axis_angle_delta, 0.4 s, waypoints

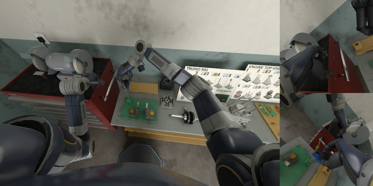R 500 144 273, 1 0 -100, -26 97 0, 23, tips 14 27 125, 24 64 125, 6 65 125, -10 43 56, -22 42 51. L 463 333 257, 21 8 -97, -94 -25 -23, 56, tips 15 -12 125, 24 -82 125, 7 -83 125, -10 -40 66, -22 -39 59. Base. Camera 105 10 730, 56 6 -82, 11 -99 0

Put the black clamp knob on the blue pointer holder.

right position: -0.1 -0.1 -0.2; rotation: 0.00 0.00 -1.00 44.8; gripper: 0.9; thumb: 0.0 0.2 0.0; index: -0.1 -0.1 0.0; middle: 0.0 -0.2 0.0; ring: 0.0 0.0 0.0; little: 0.1 -0.1 0.1
left position: 0.0 0.0 0.0; gripper: 5.6; thumb: 0.0 0.0 0.0; index: 0.0 0.0 0.0; middle: 0.0 0.0 0.0; ring: 0.0 0.0 0.0; little: 0.0 0.0 0.0
base: 0.0 0.0 0.0
